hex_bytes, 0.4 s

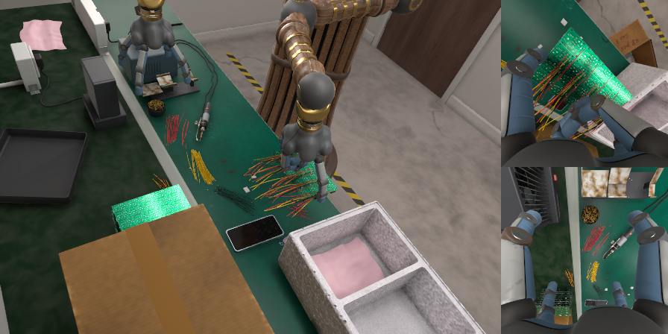R -201 732 1026, 0 100 0, 97 0 -25, 195, tips 0 -110 179, 109 0 179, 0 109 179, -109 0 179. L 253 759 687, 14 99 7, 88 -16 45, 0, tips 0 -34 117, 100 0 181, 0 5 143, -99 0 181. Camera 962, 11 74 66, 99 -14 0

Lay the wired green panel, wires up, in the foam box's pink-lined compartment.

8008008008008008000008008008008008008008008008008008008005FD87678180877BB88FF7800800800800800800800800800800800800
